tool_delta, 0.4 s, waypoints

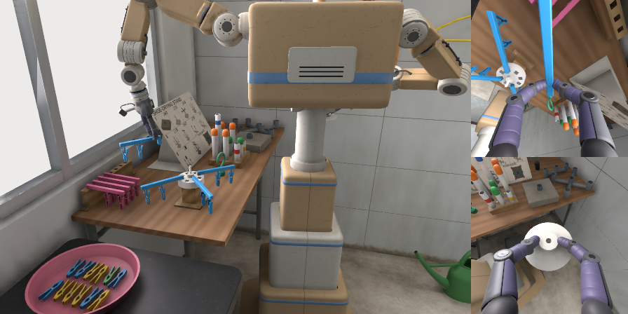R 399 414 1489, -55 65 53, 70 0 72, 27, tips 0 -23 146, 0 20 146. L -302 417 1210, 16 98 13, -56 -1 83, 5, tips 0 11 145, 0 -10 146. Base. Camera 648, 0 38 92, 100 1 0

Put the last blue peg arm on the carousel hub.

R500500500500501499485t500506498i500490497 L463460508518501583495t500468480i500544465 B500500500
